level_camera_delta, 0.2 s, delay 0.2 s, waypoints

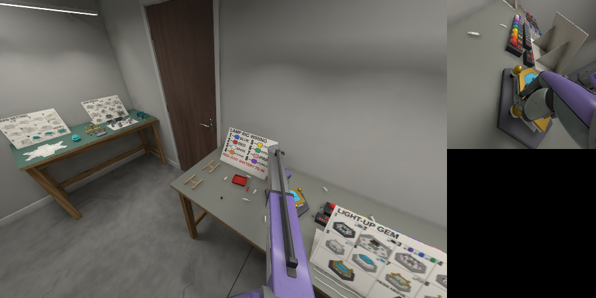R 403 763 707, 1 100 1, 54 0 -84, 0, tips 22 52 115, 22 60 122, 5 62 123, -8 29 64, -17 31 56. Base. Camera 1704, 0 57 82, 100 0 0

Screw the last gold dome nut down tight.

R495501502499498501536t493468508i501512501m501512500r499501510l499501514 B500500501
